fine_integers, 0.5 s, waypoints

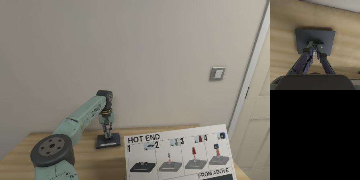R 881 71 864, 0 0 -100, 11 -99 0, 10. Base. Camera 248 -12 1373, 93 -12 -34, -13 -99 0
88132,7137,86373,31326,1736,49,989,0,0,0

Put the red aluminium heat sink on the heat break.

88132,7137,86373,31339,1463,49,2309,-1,-1,0
